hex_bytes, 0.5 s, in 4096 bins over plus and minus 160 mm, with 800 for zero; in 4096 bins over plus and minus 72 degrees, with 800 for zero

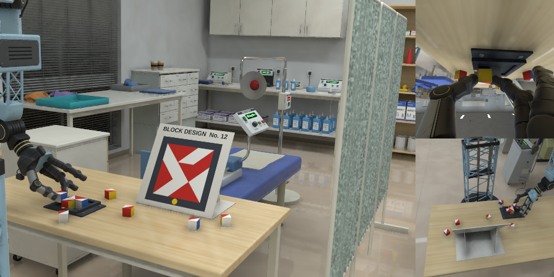R -487 503 1498, 67 68 -29, 43 -3 90, 26, tips 0 -26 176, 30 106 171, 0 24 178, -30 105 171. Camera 559, 1 20 98, 100 -3 0

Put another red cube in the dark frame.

86380187C800800800ED1800800800800800800800800800800800800
